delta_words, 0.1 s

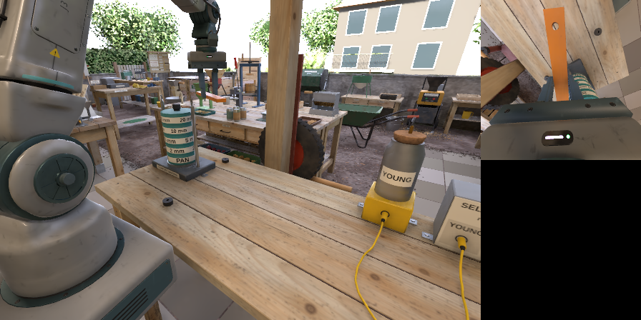R -101 88 742, 0 100 -1, -90 0 -43, 27. Base. Camera 408, 0 40 92, 100 1 0

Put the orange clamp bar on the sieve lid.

R left 47 up 12 away 29 ccw 8 close 27 B500500500
